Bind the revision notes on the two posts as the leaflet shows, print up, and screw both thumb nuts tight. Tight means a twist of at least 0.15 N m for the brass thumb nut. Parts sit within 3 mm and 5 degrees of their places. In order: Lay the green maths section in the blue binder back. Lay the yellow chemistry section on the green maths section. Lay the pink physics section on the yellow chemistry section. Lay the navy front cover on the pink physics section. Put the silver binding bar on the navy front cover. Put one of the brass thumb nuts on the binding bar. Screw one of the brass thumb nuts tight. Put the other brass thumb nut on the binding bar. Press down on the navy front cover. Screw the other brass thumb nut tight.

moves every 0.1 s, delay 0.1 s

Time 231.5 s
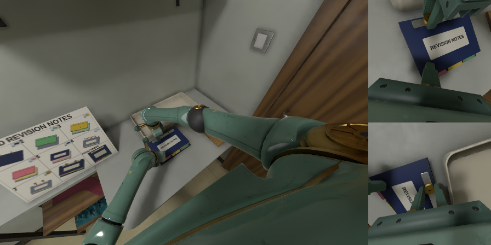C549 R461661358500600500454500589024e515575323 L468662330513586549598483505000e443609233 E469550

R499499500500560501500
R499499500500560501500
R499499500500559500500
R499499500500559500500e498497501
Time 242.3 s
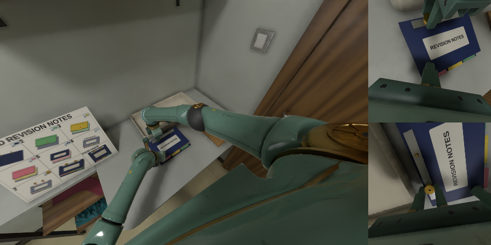C549 R461660358500600500549500413024e515574323 L468662330513586549598483505000e443609233 E469550

hold
R500500501500502500500
hold
hold
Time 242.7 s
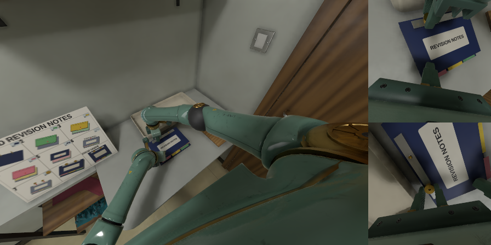C549 R460660358499600500537500407024e515574323 L468662330513586549598483505000e443609233 E469550

R500500501501500500513
hold
hold
hold
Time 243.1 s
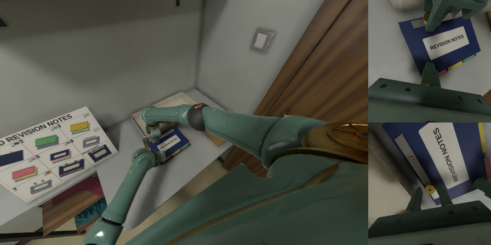C549 R461660359500600501537501407037e515574323 L468662330513586549598483505000e443609233 E469550

R500499499
R500494499
R501488500500500500496
R503483501
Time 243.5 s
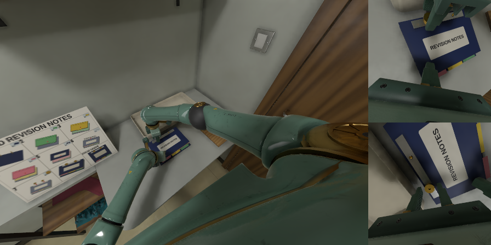C549 R460659358500600501537501407036e516574324 L468662330513586549598483505000e443609233 E469550

R506482502e515488515
R513483504499499500500
R521484506499498500500
R529486507500497500500
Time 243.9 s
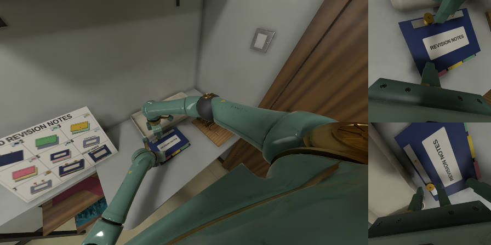C549 R465652359500600500538501407033e524570330 L469662330513586549598483505000e443609233 E469550

R534488509500497500500
R540490510499496500500
R544491511499495499500
R548492512500495499500
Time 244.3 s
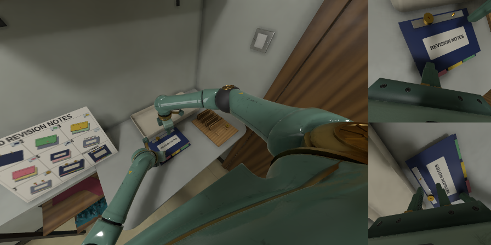C549 R480646363499600501543501410033e540567337 L468662330513586549598483505000e443609233 E469550

R550493513500495500500
R553495513499495500500
R554496513499495499500
R555496513500496499500
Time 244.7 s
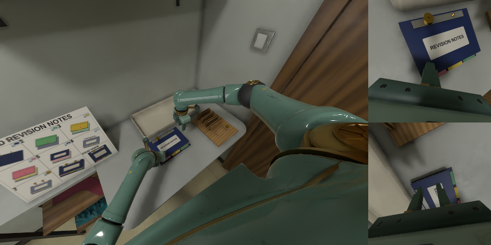C549 R501644368499600501549501413033e560563339 L468662330513586549598483505000e443609233 E469550

R555496513500496500500
R556497513499495500500
R556498514499495499500
R555499514500495499500
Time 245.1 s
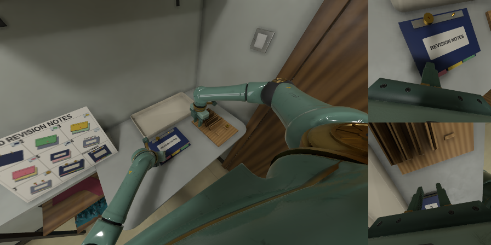C549 R525642374499600500555501417033e578560337 L468662330513586549598483505000e443609233 E469550

R554500513500495500500
R553501512500495500500
R552503512500496499500e521492490
R548504511500496499500e516493492
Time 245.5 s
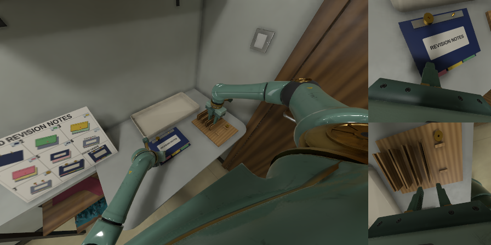C549 R548642379500600500561501421033e590557332 L468662330513586549598483505000e443609233 E469550

R545505511500495500500
R541507509500496500500
R537509508500497500500
R532511507500497500500
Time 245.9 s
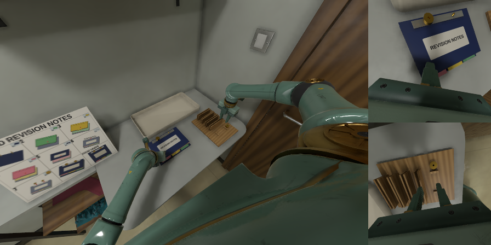C549 R566645383500600500566500425033e596555328 L468663330513586549598483505000e443609233 E469550

R526514506
R516518504500498499500
R509521502
R503524500
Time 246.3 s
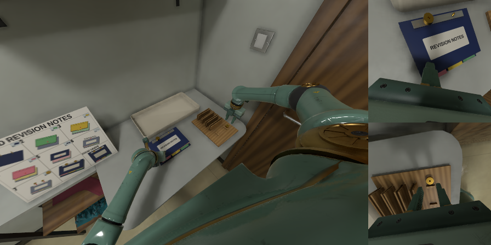C549 R576652386500600500569500427033e596558328 L468663330513586549598483505000e443609233 E469550

R501523500
R500515499
hold
hold
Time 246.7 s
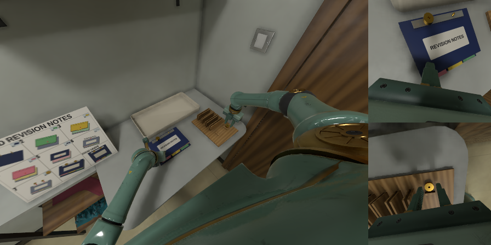C549 R577660386500600500569500427033e591564328 L468662330513586549598483505000e443609233 E469550

hold
hold
R498506501
R498512501500500501500
R498513500
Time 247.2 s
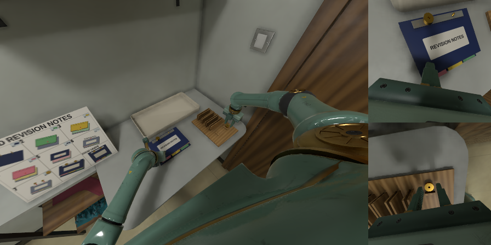C549 R577660386501600500569500427033e591565329 L468663330513586549598483505000e443609233 E469550

R500510500
hold
R500501500
hold
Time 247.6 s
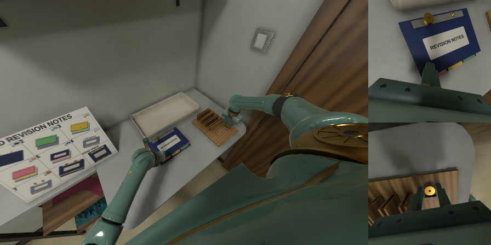C549 R576665386499600500569501427033e588568329 L468663330513586549598483505000e443609233 E469550

R500500500500500500467
hold
hold
hold
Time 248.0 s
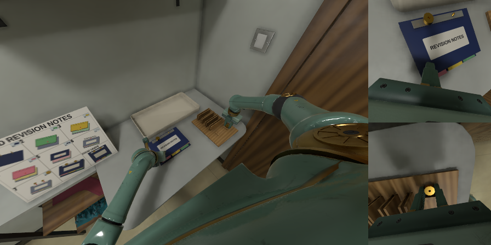C549 R576665386499600500569501427024e588568329 L468663330513586549598483505000e443609233 E469550

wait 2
R500492500
R500483500
R500473501
R499467501
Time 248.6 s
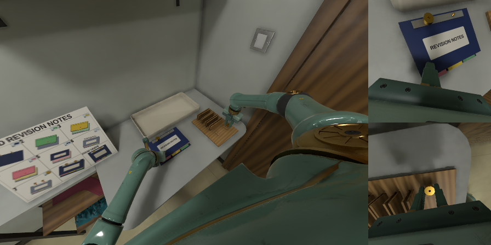C549 R576660386500600501569501427024e590566328 L468663330513586549598483505000e443609233 E469550

R497465500500499500500
R494468499499497500500
R487475498499493500500
R479481498500490500500e501489503
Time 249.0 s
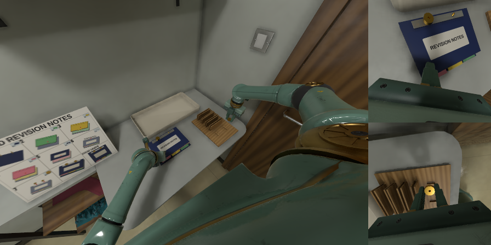C549 R574646386500600501571501430024e597557327 L468663330513586549598483505000e443609233 E469550

R471486496500486500500
R466490495499483500500
R461495494499479500500
R457498493500477500500
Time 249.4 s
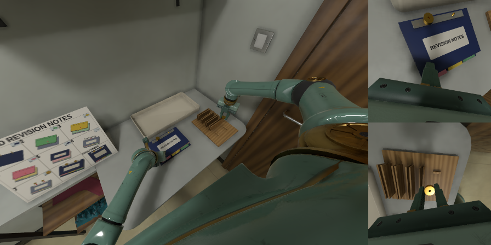C549 R562641384500600500585500447024e596554329 L468663330513586549598483505000e443609233 E469550

R453501493500476500500
R451503493500477500500
R449505492500477500500
R448506491500476501500
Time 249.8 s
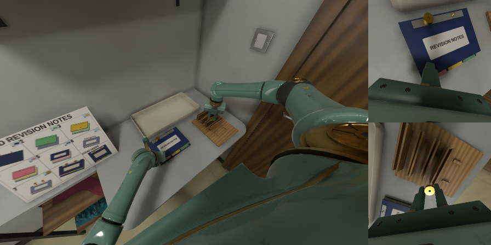C549 R542642381500600500598500479024e588558333 L468663330513586549598483505000e443609233 E469550

R448507492500476501500
R447508492500476500500
R447509492500476500500
R448510492500476500500e458510506
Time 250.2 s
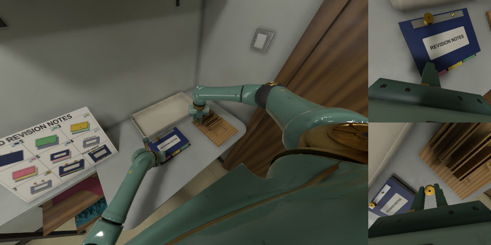C549 R519645377500600500599500516024e574563337 L468663330513586549598483505000e443609233 E469550

R449510492501476500500e457509504
R450510493501476500500
R452510493500477500500
R455510494500477500500
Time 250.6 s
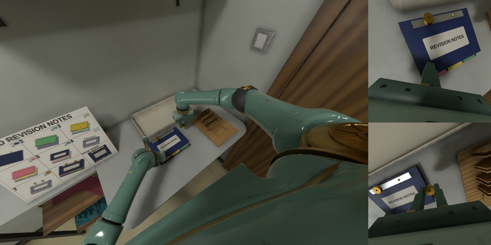C549 R498650374500600500587500549024e555567338 L468662330513586549598483505000e443609233 E469550

R458510495500479501500
R462510496500481501500
R467508498501485500500
R473507500501488500500
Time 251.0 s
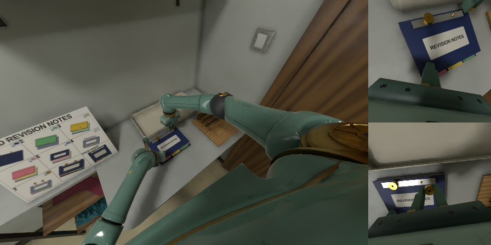C549 R480654372500600499568501573024e536571334 L468662330513586549598483505000e443609233 E469550

R480506503501492500500
R488505504500495500500
R495503503
R499501502
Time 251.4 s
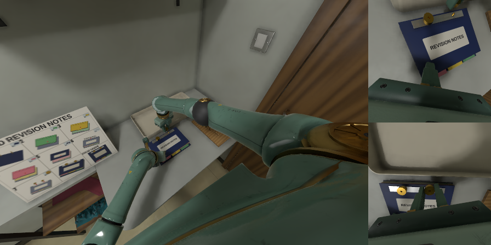C549 R473657373500600499560500580024e519572327 L469662330513586549598483505000e443609233 E469550

R500500501
hold
hold
hold
R504500498
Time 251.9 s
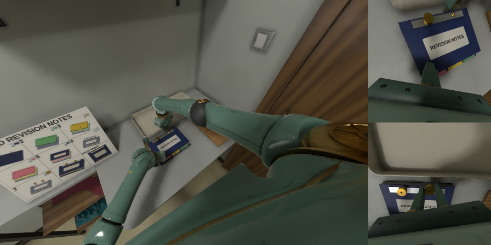C549 R472657374500600500560500580024e517572326 L468662330513586549598483505000e443609233 E469550

R508500494
R510501493
R508502494
R504503496
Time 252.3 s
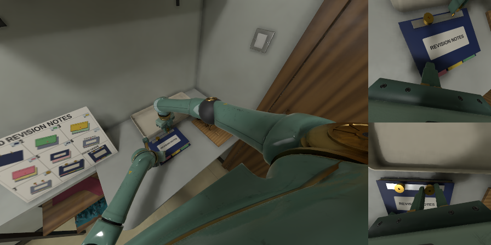C549 R475657371500600500560500580024e525573329 L468662330513586549598483505000e443609233 E469550

R501504498500500500500
R500504500
R500504500
R500504500
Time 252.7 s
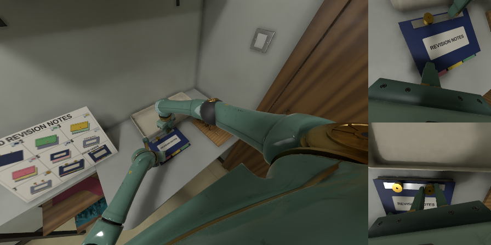C549 R476659371500600500560500580024e527574329 L468662330513586549598483505000e443609233 E469550

R500504500
R500504500
hold
hold
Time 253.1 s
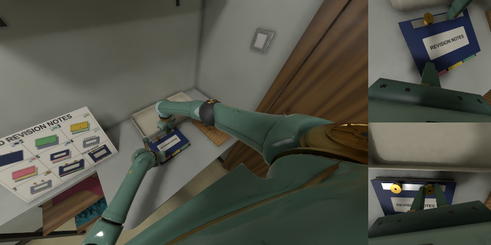C549 R476660371501600500560500580024e526575329 L468662330513586549598483505000e443609233 E469550

R499500501500522500500
R499500501501544500500
R499500501501554500500
R499500500501554500500e500497502
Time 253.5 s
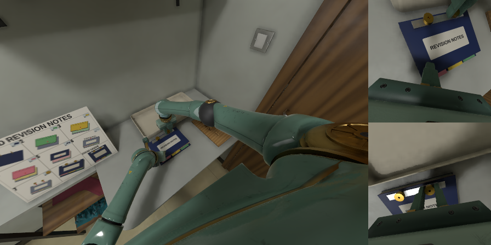C549 R476660371501600500587499550024e525575328 L468662330513586549598483505000e443609233 E469550

R499500500501554500500
R499500500500555500500
R499500500500555500500
R498500500501555500500
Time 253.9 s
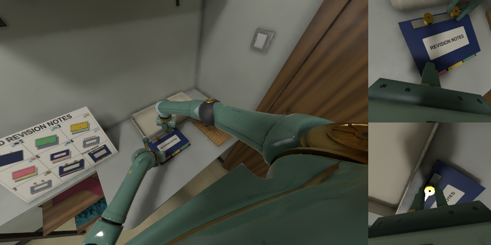C549 R476660371501600499596499472024e525574329 L468662330513586549598483505000e443609233 E469550

R498500500501554500500
R498500500501554500500e499497501
R499500500501555500500
R498500501500551500500
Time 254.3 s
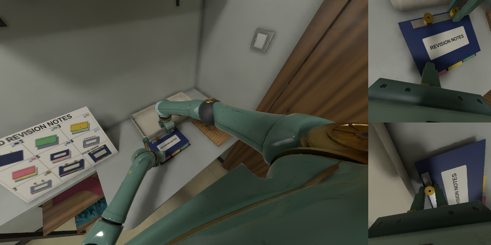C549 R476660371501600500548500412024e525574329 L468662330513586549598483505000e443609233 E469550

R499500501500532500500
R499500501501509501512
R499500501500479501500
R500500500500454500500
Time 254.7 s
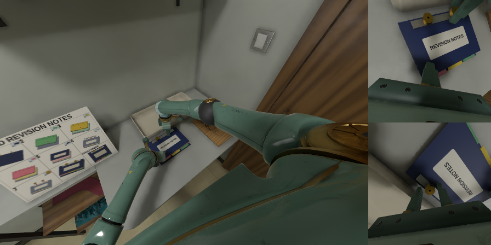C549 R476660371500600500516500401036e525574329 L468662330513586549598483505000e443609233 E469550

R500499499500443500500
R501498500500441500500
R501499500499440500500
R500500500499440500500e499498501
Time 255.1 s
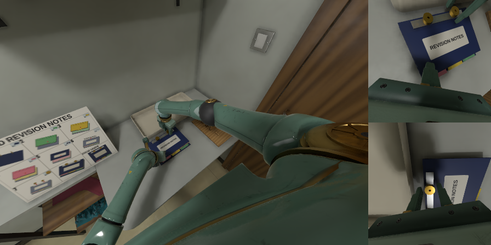C549 R476660371500600500584500445036e526574329 L468662330513586549598483505000e443609233 E469550

R499500500499441501500
R500499501500441501500
R501500500500441500500
R501500499500441500500
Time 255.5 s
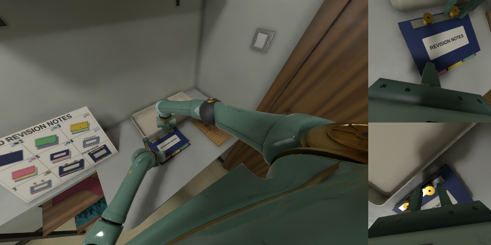C549 R476660371500600500595500530036e526574329 L468662330513586549598483505000e443609233 E469550

R499500499499441500500
R500500500499441500500
R500500500500441500500e498498500
R501500500500441501500
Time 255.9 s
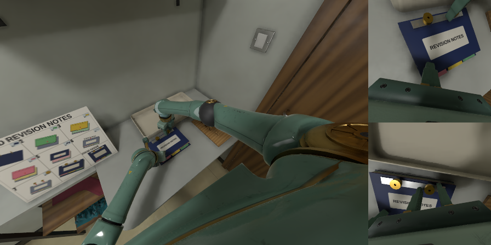C549 R476660371500600500539500592036e526575328 L468662330513586549598483505000e443609233 E469550

R500499500500441501500
R500500500500441500500
R500500500500440500500
R500500500499440500500
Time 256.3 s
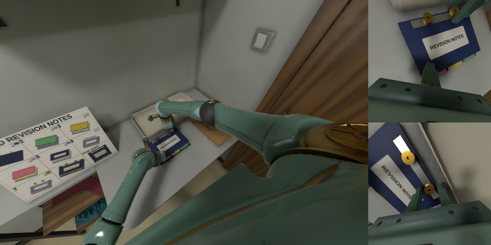C549 R476660371500600500454500589036e526575328 L468662330513586549598483505000e443609233 E469550

R500500500500441500500
R500500500500441500500e500498501
R500500500500441501500
R500499501499441501500
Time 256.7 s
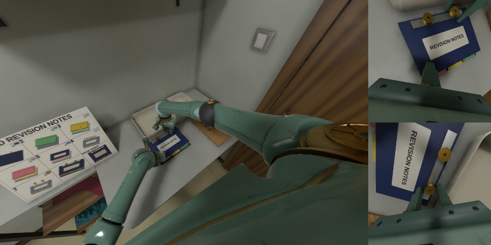C549 R476660371501600500402501521036e526575328 L468662330513586549598483505000e443609233 E469550

R500500500499441500500
R500500500500441500500
R500500500500441501500
R500500500500445501500
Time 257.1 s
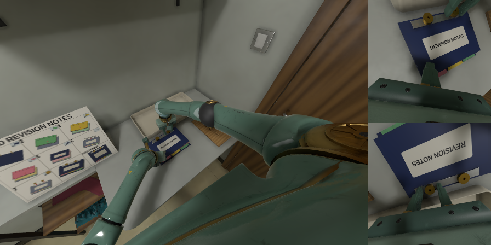C549 R476660371501600500421500439036e525575328 L468662330513586549598483505000e443609233 E469550

R500500500500465500500
R500500500500487500500
hold
hold
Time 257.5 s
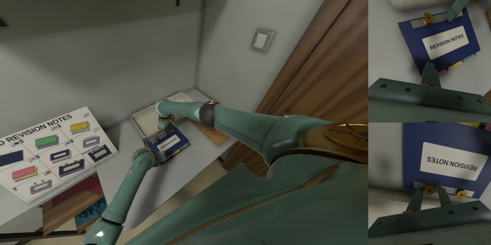C549 R476660371500600500454500411036e526576328 L468662330513586549598483505000e443609233 E469550

R500499500500525500464e499497502
R500499500500549500500
R500500500500559500500
R501500500500559499500
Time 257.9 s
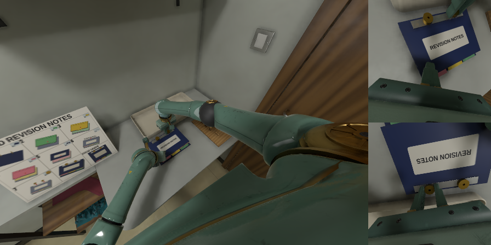C549 R476660371500600500419500441024e526575328 L468662330513586549598483505000e443609233 E469550

R501500500500559499500
R501500500501559499500e500498501
R500500500501559499500
R500500500500559499500
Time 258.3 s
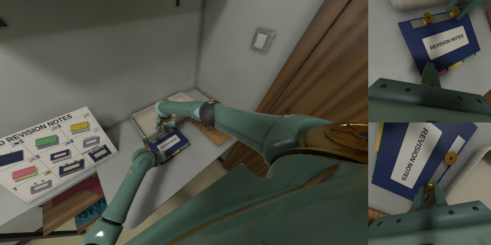C549 R476660371500600500403500524024e526575328 L468663330513586549598483505000e443609233 E469550

R500500500500560500500
R500500500500560500500
R500500500500559499500e500497501
R500500500500559499500
